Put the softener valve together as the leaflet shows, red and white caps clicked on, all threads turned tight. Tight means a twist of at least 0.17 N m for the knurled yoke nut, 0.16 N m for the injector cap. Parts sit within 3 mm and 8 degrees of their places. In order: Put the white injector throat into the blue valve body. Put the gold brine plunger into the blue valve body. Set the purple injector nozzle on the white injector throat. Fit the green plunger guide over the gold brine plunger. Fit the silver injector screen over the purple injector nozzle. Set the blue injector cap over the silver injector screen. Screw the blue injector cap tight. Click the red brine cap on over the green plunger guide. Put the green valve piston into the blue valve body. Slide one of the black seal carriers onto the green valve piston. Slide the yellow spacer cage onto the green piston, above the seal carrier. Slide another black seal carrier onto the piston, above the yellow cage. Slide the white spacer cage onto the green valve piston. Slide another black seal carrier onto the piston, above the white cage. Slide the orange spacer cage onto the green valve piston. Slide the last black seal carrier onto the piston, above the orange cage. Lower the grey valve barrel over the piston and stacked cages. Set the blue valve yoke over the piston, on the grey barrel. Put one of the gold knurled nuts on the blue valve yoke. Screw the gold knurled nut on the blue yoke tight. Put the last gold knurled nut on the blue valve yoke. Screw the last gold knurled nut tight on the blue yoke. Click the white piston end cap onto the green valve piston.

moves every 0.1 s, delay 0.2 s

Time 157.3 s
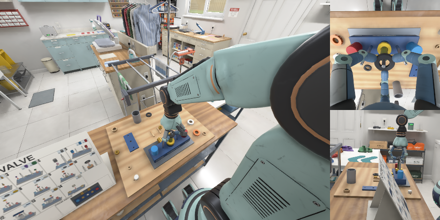C544 R508623329500600500400500497039t500471632i524512632m476513631e539511265

hold
R500500500
R501502500
R501503501t500510495m513492493
R500504501
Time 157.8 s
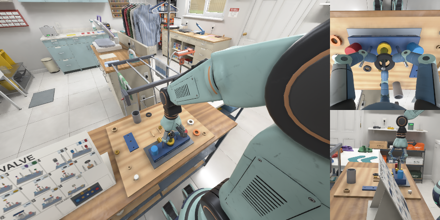C544 R508625330500600500400500497039t500471632i524512632m476513631e539511266

R500505500
R500506500
R500505500
R500503500
